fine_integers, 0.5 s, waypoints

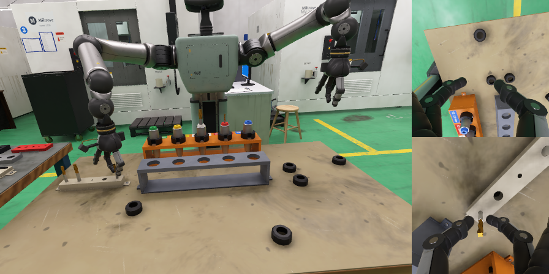R 557 -364 63, 1 0 -100, -65 -76 -1, 18, tips 0 -19 145, 23 102 129, 0 17 146, -23 102 129. L 472 441 262, 0 -1 -100, 99 -17 0, 43, tips 0 31 145, 23 -102 129, 0 -30 147, -23 -103 129. Base. Camera 1265 -28 450, -93 0 -36, 2 100 -5
55661,-36379,6328,-29456,10834,-113,1822,0,-1911,14489,2303,10228,12931,0,1682,14641,-2303,10221,12909,47185,44071,26209,23983,20210,-145,4324,0,3122,14461,2303,-10213,12919,0,-2971,14670,-2303,-10282,12903,0,0,0

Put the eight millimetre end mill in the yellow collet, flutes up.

55651,-36359,6343,-29449,10824,-121,342,0,-1126,14489,2303,10257,12905,0,884,14647,-2303,10157,12987,47175,44066,26211,23985,20210,-146,4386,0,3184,14448,2303,-10221,12910,0,-2960,14677,-2303,-10284,12924,-7,-4,5
